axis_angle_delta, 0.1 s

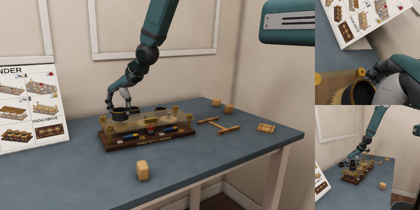R 567 340 113, 0 -1 -100, 84 55 0, 51, tips 14 11 125, 24 77 125, 6 78 125. Base. Camera -186 591 385, 84 -45 -31, -48 -88 1

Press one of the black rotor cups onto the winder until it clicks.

position: 0.0 0.0 -0.5; rotation: 0.11 0.12 0.99 0.4; gripper: 3.6; thumb: 0.2 4.0 -1.1; index: -0.2 -2.0 -0.4; middle: 0.0 -2.1 -0.6
